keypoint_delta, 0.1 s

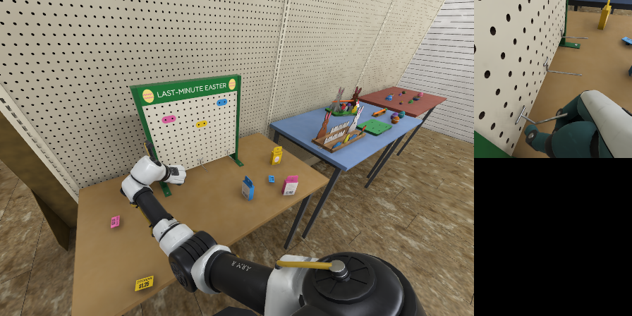R -266 539 553, -41 82 40, 84 17 52, 0, tips 47 44 119, 19 32 78, 5 40 64, -10 38 59, -21 38 54. Base. Head -41 35. Camera 1438, 2 61 79, 100 -3 0

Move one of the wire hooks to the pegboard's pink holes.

R499495500498495506498495506i500500500m500499501r500500500l500500500 B500500500
